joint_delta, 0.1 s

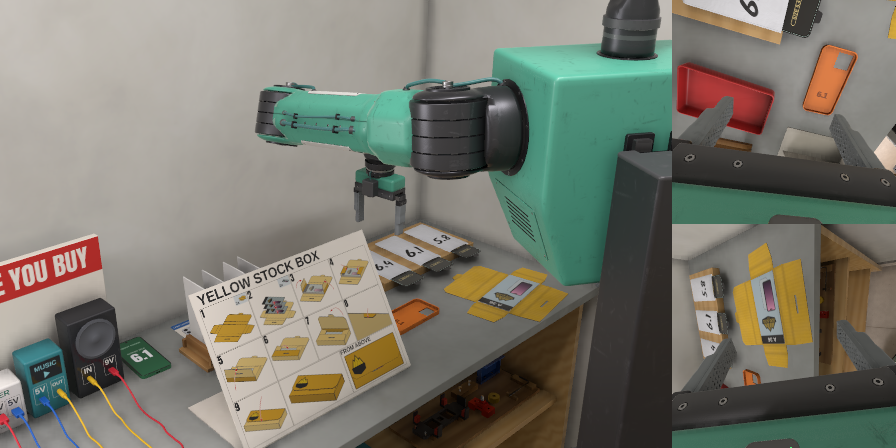R joints -17 6 -4 126 5 -66 -116, 468 -226 161, 67 9 -74, -61 -51 -61, 110. L joints 81 29 -104 76 87 -71 -6, 672 182 208, -1 1 -100, -81 -58 0, 105. Torso joints 895. Base. Camera -931 629 926, 90 -19 -40, -21 -98 -1

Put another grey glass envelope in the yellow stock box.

R501500500503500496500500 L528524474491518450459500 T498 B500500500
